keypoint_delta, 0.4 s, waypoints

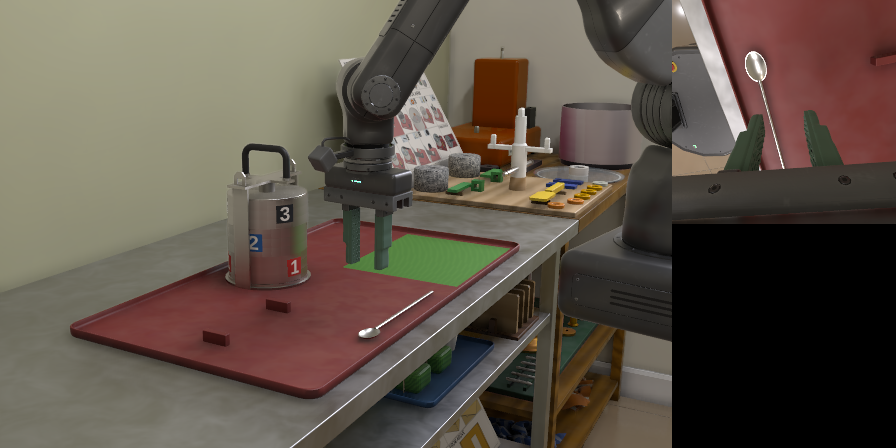R 41 308 1052, 0 100 0, -79 0 61, 36. Base. Camera 406, 0 24 97, 100 0 0

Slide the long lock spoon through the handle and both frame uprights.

R519527476502500505495500494 B500500500
